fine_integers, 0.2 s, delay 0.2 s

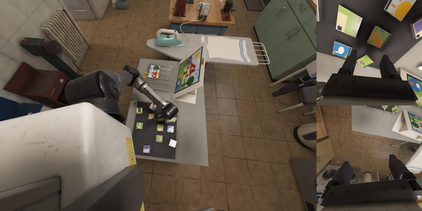R 499 43 588, 0 0 -100, 0 100 0, 94. L 289 226 66, 0 5 -100, 9 99 5, 60. Base. Head 75 69. Camera 174 54 813, 9 35 -93, 97 -26 0
49912,4286,58843,3,31413,11,9400,28877,22640,6646,1388,31355,763,5992,0,0,0,13089,11987

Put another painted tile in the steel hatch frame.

49921,4273,58847,6,31406,21,9400,28155,10288,6358,7207,30544,211,5992,-2,1,0,13089,11974
